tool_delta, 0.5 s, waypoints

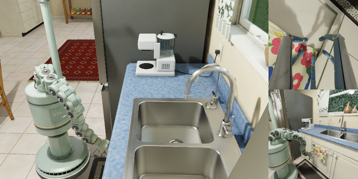R -115 1242 1229, 78 62 -9, 30 -24 92, 68, tips 0 -42 192, 41 -13 191, 25 34 191, -21 30 191, -38 -12 191. Camera 1707, -1 49 87, 100 2 0

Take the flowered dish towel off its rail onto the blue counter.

R493501500498502497483t500510500i493502500m494492500r505493501l509503500
